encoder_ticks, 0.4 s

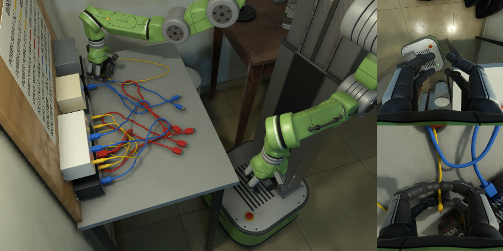R joints 43 21 26 47 149 113 69, 482 -536 7, 10 6 -99, 85 51 12, 0, tips 18 -7 130, 18 6 131, -18 9 129, -18 -10 129. L joints 0 -57 57 106 131 133 -70, 278 197 51, 0 0 -100, 94 -35 0, 20, tips 18 18 147, 18 -18 147, -18 -18 147, -18 18 147. Torso joints 708. Base. Camera 686 432 841, -34 -53 -78, -84 54 0
2540,2286,2349,2584,3748,3334,2837,0,18,-7,130,18,6,131,-18,9,129,-18,-10,129,2054,1395,2694,3255,3541,3563,1249,20,18,18,147,18,-18,147,-18,-18,147,-18,18,147,708,0,0,2048

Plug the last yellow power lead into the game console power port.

2510,2266,2424,2588,3612,3451,2797,0,18,18,108,18,-30,93,-18,-25,97,-18,25,97,2053,1394,2694,3255,3540,3563,1249,20,18,17,147,18,-18,147,-18,-17,147,-18,18,147,709,0,0,2048
